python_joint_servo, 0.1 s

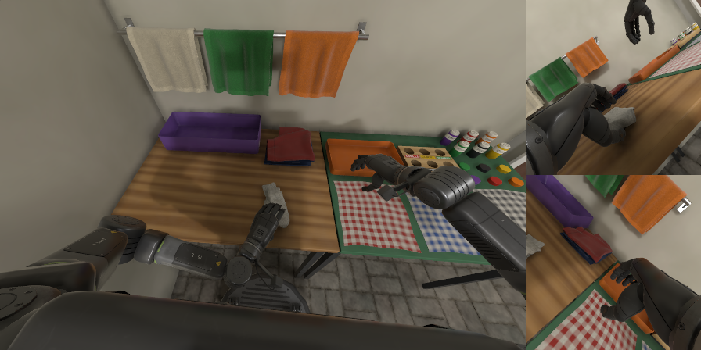R joints 10 60 -16 123 46 -52 21, 448 -278 944, 25 9 -97, 91 33 26, 56, tips 15 11 124, 21 82 125, 4 82 125, -13 82 122, -27 85 109. L joints 38 29 -107 112 -57 -72 103, 338 -21 816, 63 -29 -72, -65 30 -70, 54, tips 15 -13 124, 21 -83 125, 4 -82 125, -13 -83 122, -28 -85 109. Torso joints 336. Base. Head 5 52. Camera 72 5 1419, 60 5 -80, 9 -100 0
right.servo_j([0.180, 1.055, -0.279, 2.140, 0.799, -0.900, 0.368])
right.gripper.move(0.056)
right.move_thumb(0.015, 0.011, 0.124)
right.move_index(0.021, 0.082, 0.125)
right.move_middle(0.004, 0.082, 0.125)
right.move_ring(-0.013, 0.082, 0.122)
right.move_little(-0.027, 0.085, 0.109)
left.servo_j([0.657, 0.515, -1.863, 1.950, -0.992, -1.265, 1.795])
left.gripper.move(0.054)
left.move_thumb(0.015, -0.013, 0.124)
left.move_index(0.021, -0.083, 0.125)
left.move_middle(0.004, -0.082, 0.125)
left.move_ring(-0.013, -0.083, 0.122)
left.move_little(-0.028, -0.085, 0.109)
torso.move(0.336)
base.move(0.000, 0.000, 0.000)
head.move(0.087, 0.906)

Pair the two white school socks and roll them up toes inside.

right.gripper.move(0.057)
right.move_index(0.021, 0.081, 0.126)
right.move_middle(0.004, 0.082, 0.126)
right.move_ring(-0.013, 0.083, 0.122)
left.servo_j([0.651, 0.528, -1.866, 1.979, -0.986, -1.275, 1.773])
left.gripper.move(0.061)
left.move_thumb(0.015, -0.006, 0.125)
left.move_middle(0.004, -0.083, 0.125)
left.move_ring(-0.012, -0.083, 0.122)
left.move_little(-0.027, -0.084, 0.109)
